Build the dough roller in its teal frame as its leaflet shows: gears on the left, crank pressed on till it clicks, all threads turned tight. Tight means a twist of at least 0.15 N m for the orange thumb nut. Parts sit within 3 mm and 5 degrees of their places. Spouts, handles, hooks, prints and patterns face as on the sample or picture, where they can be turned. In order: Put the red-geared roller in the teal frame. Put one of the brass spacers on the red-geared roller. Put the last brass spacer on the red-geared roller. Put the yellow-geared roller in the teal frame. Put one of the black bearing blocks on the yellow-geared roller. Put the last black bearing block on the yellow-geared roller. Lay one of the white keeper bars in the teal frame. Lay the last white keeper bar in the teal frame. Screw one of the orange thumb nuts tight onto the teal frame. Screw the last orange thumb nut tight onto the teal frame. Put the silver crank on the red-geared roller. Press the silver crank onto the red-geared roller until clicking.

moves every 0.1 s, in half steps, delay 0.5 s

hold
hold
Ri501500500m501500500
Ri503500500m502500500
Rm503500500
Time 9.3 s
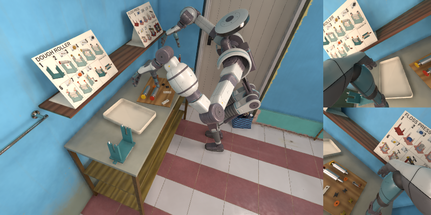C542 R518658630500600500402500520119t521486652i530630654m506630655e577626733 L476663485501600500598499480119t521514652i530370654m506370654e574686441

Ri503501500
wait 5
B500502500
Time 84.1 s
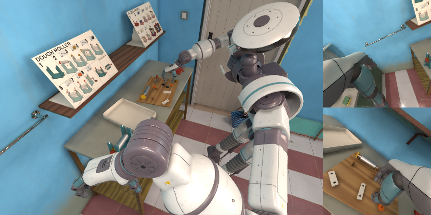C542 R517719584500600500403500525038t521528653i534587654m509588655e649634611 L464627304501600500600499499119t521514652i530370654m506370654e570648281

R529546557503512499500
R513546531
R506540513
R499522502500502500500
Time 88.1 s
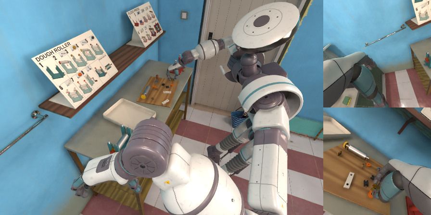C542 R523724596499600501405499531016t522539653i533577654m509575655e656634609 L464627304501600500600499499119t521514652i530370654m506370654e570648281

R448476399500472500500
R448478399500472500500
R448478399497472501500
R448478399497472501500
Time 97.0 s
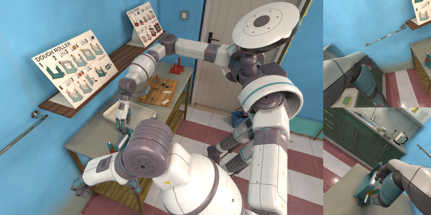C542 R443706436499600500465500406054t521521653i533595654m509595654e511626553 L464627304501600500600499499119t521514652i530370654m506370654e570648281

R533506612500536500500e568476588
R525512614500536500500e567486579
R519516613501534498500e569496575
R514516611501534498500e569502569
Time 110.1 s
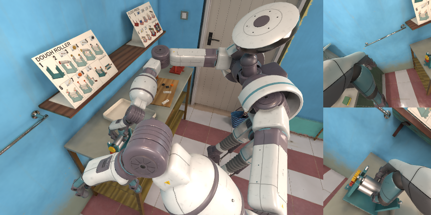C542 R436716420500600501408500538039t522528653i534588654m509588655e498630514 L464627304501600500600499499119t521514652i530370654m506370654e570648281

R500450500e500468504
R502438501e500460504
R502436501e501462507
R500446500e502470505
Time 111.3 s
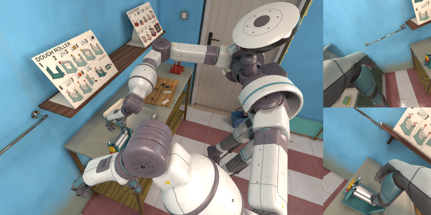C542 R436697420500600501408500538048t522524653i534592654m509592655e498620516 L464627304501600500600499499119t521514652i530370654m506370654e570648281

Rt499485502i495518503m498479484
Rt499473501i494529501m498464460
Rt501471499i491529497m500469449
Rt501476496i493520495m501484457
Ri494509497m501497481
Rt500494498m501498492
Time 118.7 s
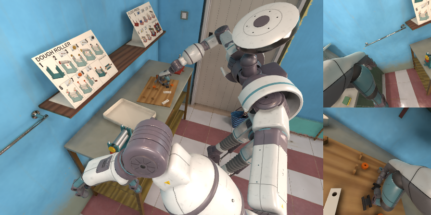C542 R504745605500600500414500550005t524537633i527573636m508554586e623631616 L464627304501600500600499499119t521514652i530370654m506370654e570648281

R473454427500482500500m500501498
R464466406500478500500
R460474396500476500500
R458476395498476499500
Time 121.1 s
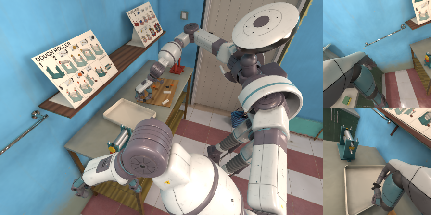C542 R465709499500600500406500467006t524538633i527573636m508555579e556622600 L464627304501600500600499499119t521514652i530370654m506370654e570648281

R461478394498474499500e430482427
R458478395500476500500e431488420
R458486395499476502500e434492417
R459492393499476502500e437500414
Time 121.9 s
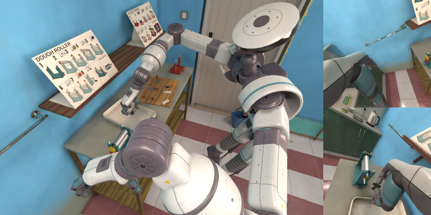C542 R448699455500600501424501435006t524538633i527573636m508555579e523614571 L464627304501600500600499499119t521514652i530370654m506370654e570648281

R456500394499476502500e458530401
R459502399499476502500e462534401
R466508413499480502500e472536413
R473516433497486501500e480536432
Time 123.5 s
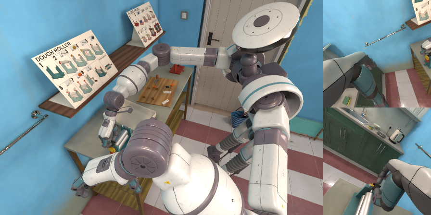C542 R428707403500600499456500410006t524538633i527573636m508555579e499629520 L464627304501600500600499499119t521514652i530370654m506370654e570648281

R500510500
R500510500
R500510500
R500512500
R500512500
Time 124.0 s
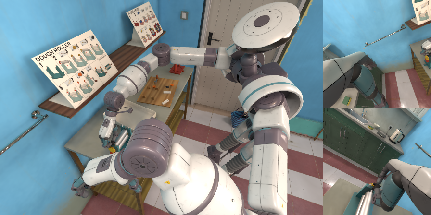C542 R428707403500600500457500410006t524538633i527573636m508555579e499630520 L464627304501600500600499499119t521514652i530370654m506370654e570648281

R500512500
R500514500
R500510500
hold
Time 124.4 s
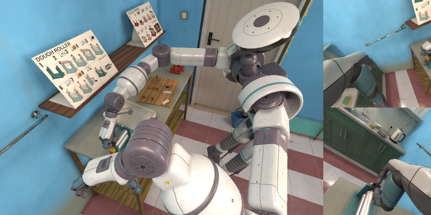C542 R428709403500600500457500410006t524538633i527573636m508555579e499631519 L464627304501600500600499499119t521514652i530370654m506370654e570648281

hold
hold
Rt501504499i501496498
R500500500500502500500t500499500i500499500
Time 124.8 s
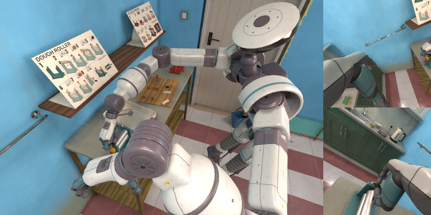C542 R428712403500600500457500410006t524538633i527573636m508555579e499633519 L464627304501600500600499499119t521514652i530370654m506370654e570648281

Ri500501500
R502500501500498500500
Rt500498500i500502500
R499500502t500497500i499504500m500500503
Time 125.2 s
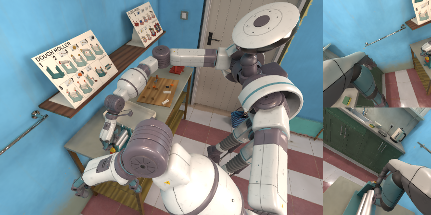C542 R428712403500600500457500410006t524538633i527573636m508555579e499633519 L464627304501600500600499499119t521514652i530370654m506370654e570648281

Rt500495500i499508499m500500507
Rm500498509
Rt500499500m500499509
Rt500501500i500502500m500500507
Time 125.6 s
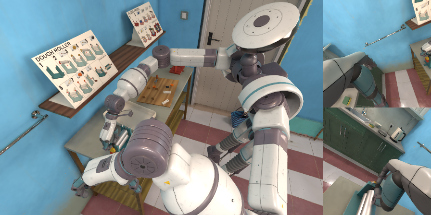C542 R428712403500600500457500410007t524537633i527573636m508555579e499633519 L464627304501600500600499499119t521514652i530370654m506370654e570648281

R500496500t500499500i500503500
R500480500t500497500i499505500e499482502
R500462500m500501502e501472507
R503450508e503470514
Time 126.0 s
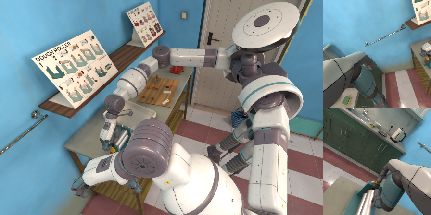C542 R428712404500600500457500410014t524533633i526580635m508554585e499633519 L464627304501600500600499499119t521514652i530370654m506370654e570648281

R509450521t500499500i500501500m500500501e506472528
R520466551498496499500e514480557
R531486579498492499500
R538496599500492500500
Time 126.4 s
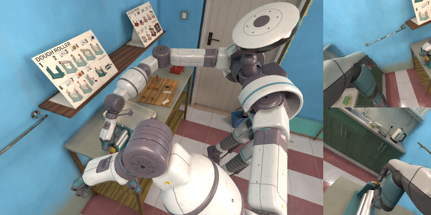C542 R428711404500600500457500410017t524532633i526584635m508554592e499632519 L464627304501600500600499499119t521514652i530370654m506370654e570648281

R542500605501492498500e536500598
R543500608501490498500e542500599
R543500608501490498500e547504597
R546502607501492498500e551506594
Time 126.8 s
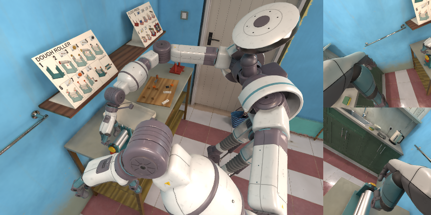C542 R430702408500600500458500409020t524530633i525587635m508554593e500626526 L464627304501600500600499499119t521514652i530370654m506370654e570648281

R543504608501492498500e554508591
R543506608501490498500e558510586
R544510606501490498500e562512583
R546514605501490498500e564514577
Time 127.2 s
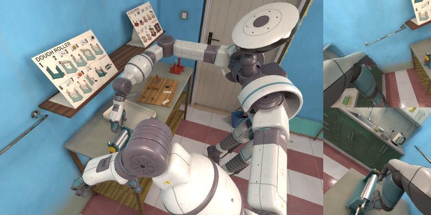C542 R438701430499600500464499407020t524530633i525587635m508554593e507626547 L464627304501600500600499499119t521514652i530370654m506370654e570648281

R549522604501490496500e567516574
R547520603501492498500e567514568
R547526603501492498500e571516565
R547526603501492498500e572514561
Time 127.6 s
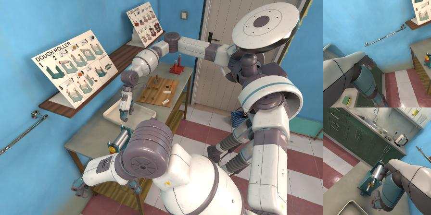C542 R447702452499600500470499405020t524530633i525587635m508554593e519627566 L464627304501600500600499499119t521514652i530370654m506370654e570648281

R547522603501490498500e574510558
R547524603501490498500e573512553
R545522602501490498500e575510550
R547524603501492498500e576504546
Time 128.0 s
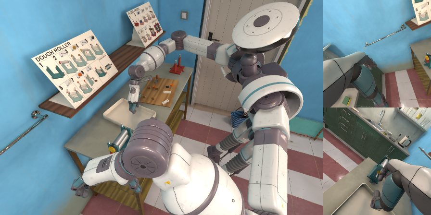C542 R457705473499600500476500403020t524530633i525587635m508554593e533630583 L464627304501600500600499499119t521514652i530370654m506370654e570648281

R548524601501492498500
R548524601501490498500
R546522600501490498500
R545524602501492498500e567500527
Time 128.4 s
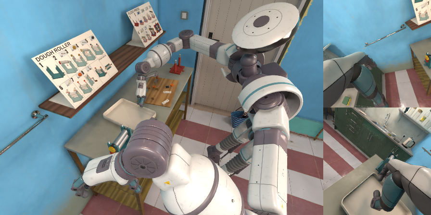C542 R467710495499600500483500402020t524530633i525587635m508554593e549633595 L464627304501600500600499499119t521514652i530370654m506370654e570649281

R545524602501492498500e566496524
R545522602501492498500e565496522
R548524601501490498500e559494519
R548524601500490500500
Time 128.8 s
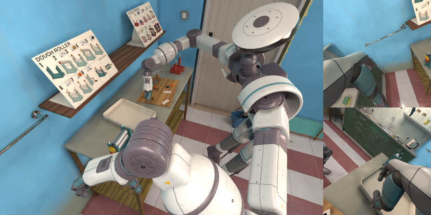C542 R477715516499600500489500401020t524530633i525587635m508554593e565634605 L464627304501600500600499499119t521514652i530370654m506370654e570649281

R546524600503492499500
R546522600503492499500
R546524600501492498500
R548524601501490498500
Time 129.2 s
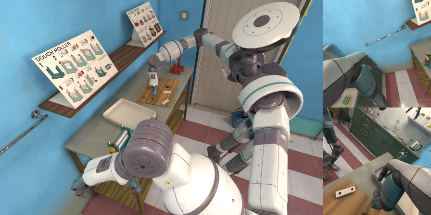C542 R487720538500600499495499400020t524530633i525587635m508554593e580634610 L464627304501600500600499499119t521514652i530370654m506370654e571648281

R545524602501490498500
R546524600501492498500
R545526598503492499500
R537536580503494499500
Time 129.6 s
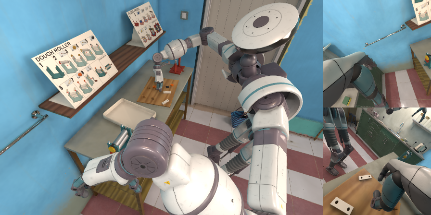C542 R497725559500600500502500400020t524530633i525587635m508554593e592633614 L464626304501600500600499499119t521514652i530370654m506370654e570649281

R525546555502496501500
R512550529
R504542510503498499500
R499524502
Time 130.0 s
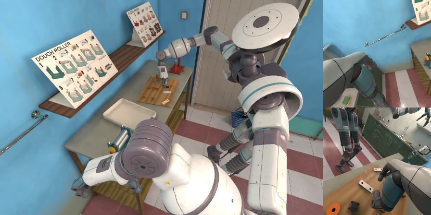C542 R507729581500600499509499400020t524530633i525587635m508554593e601632615 L464627304501600500600499499119t521514652i530370654m506370654e570649281

hold
R500500500500500500500
hold
hold
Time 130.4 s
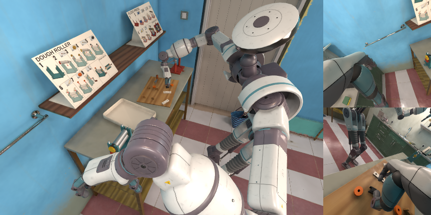C542 R513738594500600499512499401020t524530633i525587635m508554593e603633615 L464627304501600500600499499119t521514652i530370654m506370654e570649281

R500504500t500502500i500498500
R500510500t500505500i500495500
R500514500
R500516500i500495500
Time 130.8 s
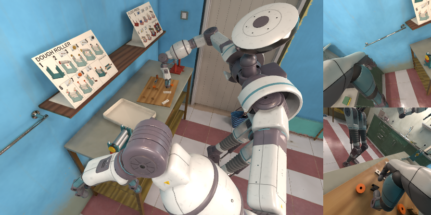C542 R513741594500600500512500401020t524530633i525587635m508554593e601634615 L464627304501600500600499499119t521514652i530370654m506370654e570649281

R500512500i501495500
R500506500t500501500i501495500
Rt500502500i501495500
Rt500503500i500495500
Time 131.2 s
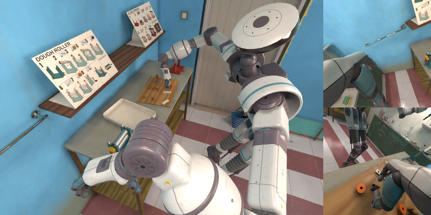C542 R513742594500600500513500401018t524532633i525585635m508554593e601634615 L464627304501600500600499499119t521514652i530370654m506370654e570649281

Rt500503500i500495500
Rt500503500i500495500
Rt500504500i501495500
Rt500500499i500499499m500500499
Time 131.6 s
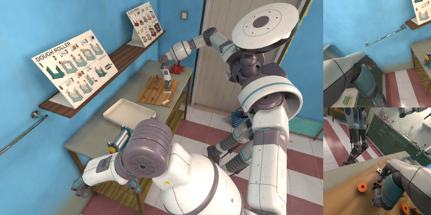C542 R513745594501600500512500401011t524535633i526579635m508554593e600635615 L464627304501600500600499499119t521514652i530370654m506370654e570649281

Rt501503498i501497498m500500497
Rt501505496i501495496m500499496
Rt501506497m500500496
Rt501508497i501493497m500500496
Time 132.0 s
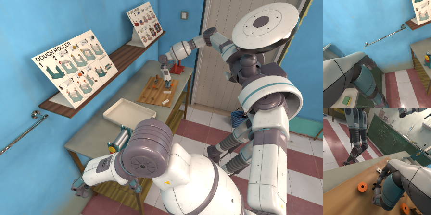C542 R513745594500600500512500401006t524538634i527574636m508554593e600635615 L464627304501600500600499499119t521514652i530370654m506370654e570649281

Rm500500496
Rm500500496
Rm500500496
R500498500
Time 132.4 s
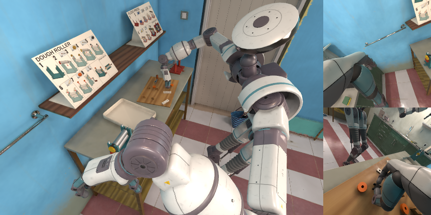C542 R513745594500600500512500401006t524538633i527573635m509554591e600635615 L464627304501600500600499499119t521514652i530370654m506370654e570649281

R500480500m500500496
R499460497
R497442492
R494436483500502500500m500501498
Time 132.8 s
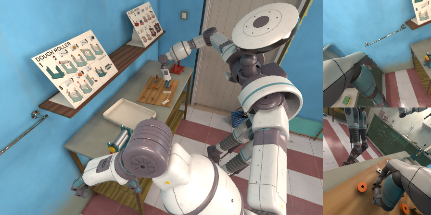C542 R513745594500600500512500401005t524538633i527573636m509554586e600635615 L464627304501600500600499499119t521514652i530370654m506370654e570649281

R482440458500504500500
R470450436500508500500
R459462415500510500500e478494500
R454472404500510500500
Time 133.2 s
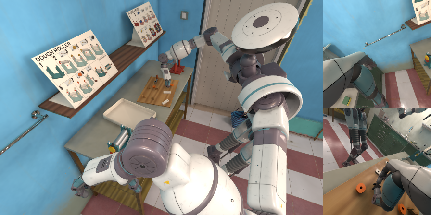C542 R513740594500600500512500401005t524538633i527573636m509554581e601634615 L464627304501600500600499499119t521514652i530370654m506370654e570649281

R451474396498510499500
R454480395498512499500
R453478397499512502500
R455478398499510502500
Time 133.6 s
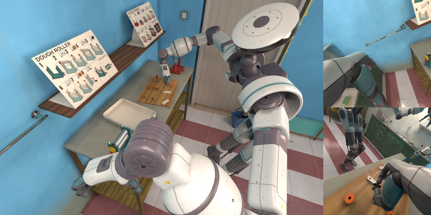C542 R509728586500600500509500400006t524538633i527573636m509555579e604632615 L465627304501600500600499499119t521514652i530370654m506370654e570649281

R453476397497510501500
R453478397497512501500e443502486
R453478397500512500500e438498484
R453476397500512500500e435498480
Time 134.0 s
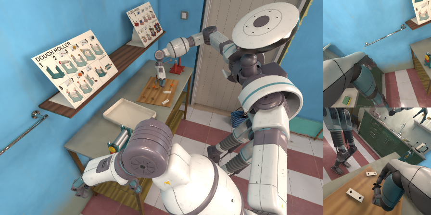C542 R499723565501600501502501400006t524538633i527573636m509555579e596632614 L464627304501600500600499499119t521514652i530370654m506370654e570648281

R455478398497510501500e434502478
R452476399497510503500e434498476
R455480398499512502500
R453476397499512502500
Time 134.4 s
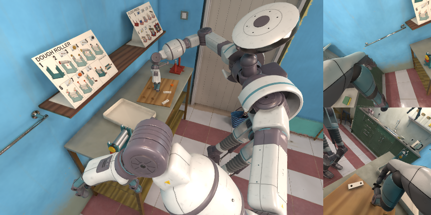C542 R490718543500600500493500400006t524538633i527573636m509555579e585633612 L464627304501600500600499499119t521514652i530370654m506370654e570648281

R453478397499510502500
R452478399499510502500e424492459
R452478399500512500500e422486453
R453476397498512499500e423486450
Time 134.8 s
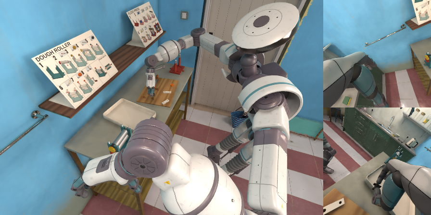C542 R480713521501600500486500401006t524538633i527573636m509555579e570633607 L464627304501600500600499499119t521514652i530370654m506370654e570648281

R455478398497510501500e427490447
R455476398499510502500e428488443
R454478400499512502500e427486436
R453478397499512502500e428484432
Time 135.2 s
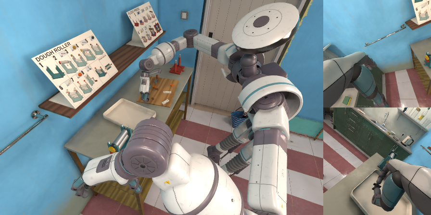C542 R470709500500600500478500403006t524538633i527573636m509555579e554633599 L464627304501600500600499499119t521514652i530370654m506370654e570648281

R453480397499512502500e428484426
R453484397499510502500e432484423
R455488398499510502500
R458494401499510502500
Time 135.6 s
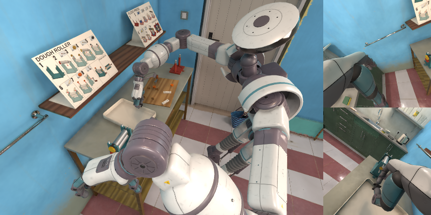C542 R460704478501600500470500405006t524538633i527573636m509555579e538630587 L464627304501600500600499499119t521514652i530370654m506370654e570648281

R465508415499510502500
R472518435499508502500e462500439
R484530464
R493534486
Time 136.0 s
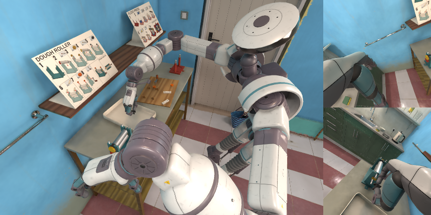C542 R450699456501600500462500407006t524538633i527573636m509555579e523626571 L464627304501600500600499499119t521514652i530370654m506370654e570648281

R500534500
R499520502
R499508502
R500506500
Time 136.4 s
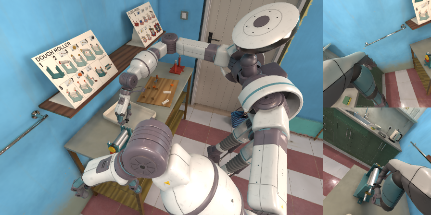C542 R443700438501600500456500410006t524538633i527573636m509555579e512626556 L464627304501600500600499499119t521514652i530370654m506370654e570648281

hold
hold
hold
hold
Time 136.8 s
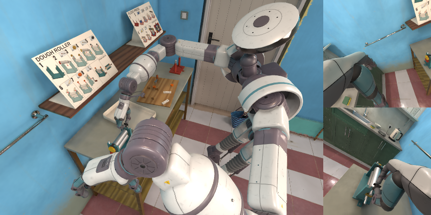C542 R442706436500600499456500410006t524538633i527573636m509555579e511629554 L464627304501600500600499499119t521514652i530370654m506370654e570648281

R502504501
R502508501
R500512500
R500512500
R500512500
R500512500
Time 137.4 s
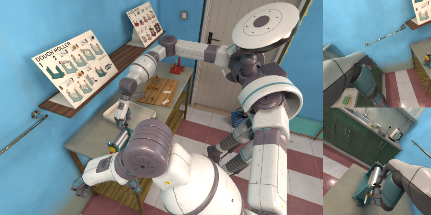C542 R442707436500600499456500410006t524538633i527573636m509555579e511629554 L464627304501600500600499499119t521514652i530370654m506370654e570648281

R500512500
R500514500
R500514500
R500512500
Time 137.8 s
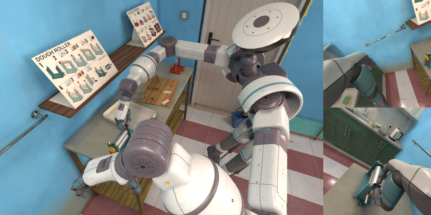C542 R442709436500600499456500410006t524538633i527573636m509555579e511630554 L464627304501600500600499499119t521514652i530370654m506370654e570648281

R499506502
hold
hold
Rt501505498i501494497
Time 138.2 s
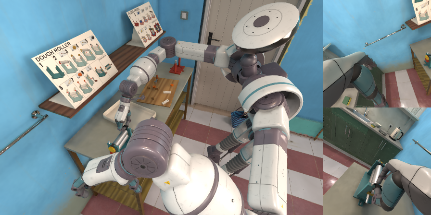C542 R442711436500600499456500410006t524538633i527573636m509555579e511632553 L464627304501600500600499499119t521514652i530370654m506370654e570648281

R499500502500502500500t500502499i500498499
Rt500499500i500501500e500492500
R501500503500500500500
R500500500500498500500t500498500i500501500
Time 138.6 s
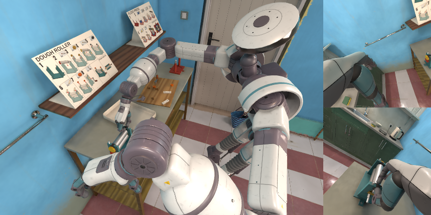C542 R442713436500600499456500410006t524538633i527573636m509555579e511633553 L464627304501600500600499499119t521514652i530370654m506370654e570648281

Rt500498500i500501500
Rt500496500i500503499
Rt500494500i499508499m500499505
Rt500496500m500500507
